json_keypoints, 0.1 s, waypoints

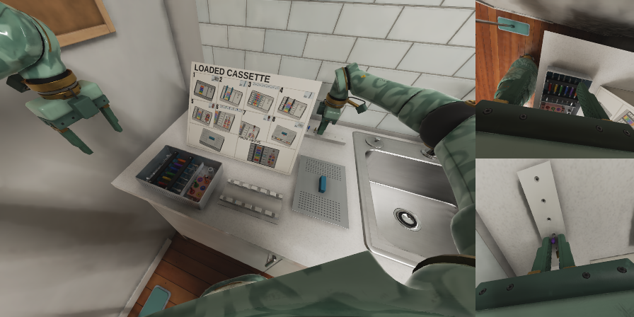R 563 -470 35, 0 -1 -100, -82 57 0, 13. L 509 253 191, 0 1 -100, 82 -57 -1, 78. Base. Head -13 50. Camera 139 -17 467, 63 -14 -77, -22 -97 0
{"right": {"points": [563.2, -468.8, 155.5, 576.6, -479.3, 35.5, 549.6, -460.5, 35.4]}, "left": {"points": [509.2, 251.4, 310.5, 549.2, 224.5, 190.1, 468.5, 280.7, 190.9]}, "base": [0.0, 0.0, 0.000], "head": [-0.225, 0.874]}

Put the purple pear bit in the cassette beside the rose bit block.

{"right": {"points": [564.3, -469.2, 155.5, 571.8, -475.8, 35.5, 555.3, -464.5, 35.5]}, "left": {"points": [508.9, 252.3, 310.2, 549.0, 225.3, 189.9, 468.2, 281.5, 190.6]}, "base": [0.0, -0.1, 0.001], "head": [-0.223, 0.874]}
